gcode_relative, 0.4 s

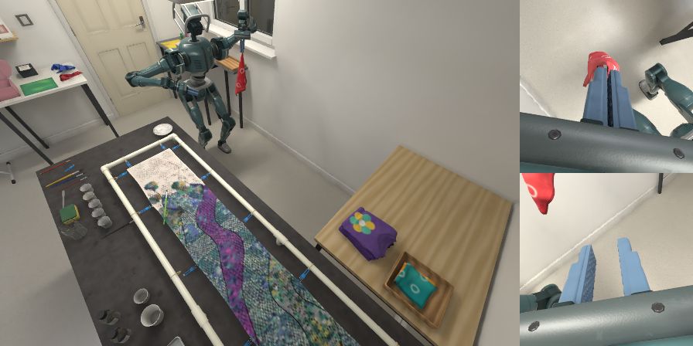R 361 -247 1018, 53 75 -40, 82 -58 1, 24. L 436 134 1237, 27 -32 -91, -76 -65 0, 2. Base. Camera 1695 -934 1830, -44 47 -76, 70 72 3

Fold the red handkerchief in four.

T2 G91 G1 X0.0 Y0.0 Z0.0 A0.0 B0.0 C0.0 S2.6
M100 (base) 80.3 5.6 -0.1
